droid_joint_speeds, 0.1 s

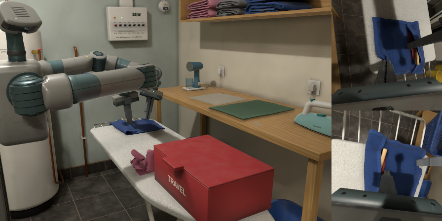R joints 94 -5 -97 87 -94 81 3, 556 176 901, 14 4 -99, 99 0 14, 0. L joints 98 28 -117 59 -49 88 -64, 677 233 902, -36 -26 -89, -93 0 38, 4. Torso joints 662. Base. Camera 38 -1261 1369, 44 86 -25, 89 -46 -2

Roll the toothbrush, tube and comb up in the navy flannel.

[0.00, 0.00, 0.00, 0.06, -0.01, 0.00, 0.06, 1.00, 0.00, 0.00, 0.00, 0.00, 0.00, 0.00, 0.00, 0.99, 0.000, 0.000, 0.000, 0.00]
